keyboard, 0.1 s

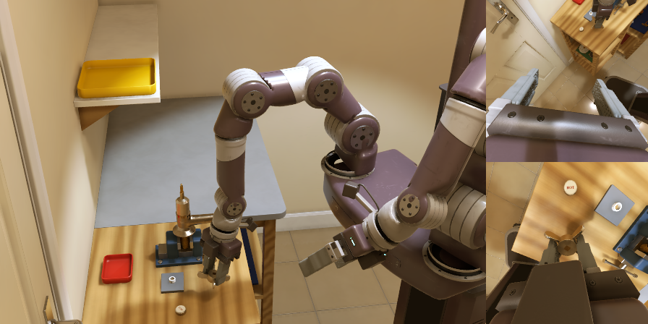R -71 1009 1114, -19 98 -6, -73 -10 67, 34. L 152 721 828, -62 74 25, 68 36 63, 94. Base. Camera 1871, 0 52 86, 100 0 0

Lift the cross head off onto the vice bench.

R> d1 f13 i1 l3 x10
